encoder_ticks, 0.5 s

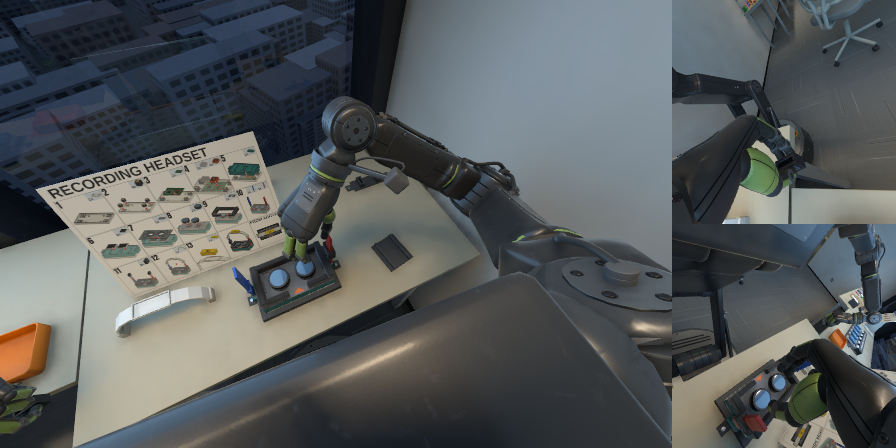R joints 52 33 -49 122 96 -92 -39, 297 -55 213, 1 0 -100, -49 87 0, 41, tips 14 19 125, 24 75 126, 7 74 125, -10 40 66, -21 39 60. L joints 45 85 -74 82 105 -96 -159, 233 534 63, 0 -1 -100, 88 47 0, 13, tips 15 -31 124, 24 -58 126, 6 -60 125, -10 -43 56, -22 -42 51. Torso joints 447. Base. Head -20 58. Camera 84 -22 622, 50 -18 -85, -34 -94 0
2640,2426,1494,3440,3141,998,1600,41,14,19,125,24,75,126,7,74,125,-10,40,66,-21,39,60,2565,3019,1209,2985,3246,959,244,13,15,-31,124,24,-58,126,6,-60,125,-10,-43,56,-22,-42,51,447,0,0,2048,1822,2707

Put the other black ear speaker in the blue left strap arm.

2641,2423,1492,3439,3139,998,1601,41,15,19,125,24,75,126,6,75,125,-10,41,65,-21,39,60,2565,3017,1209,2979,3246,957,240,0,16,-41,122,23,-52,125,6,-56,124,-11,-44,55,-22,-42,51,447,-24,-25,2104,1822,2706
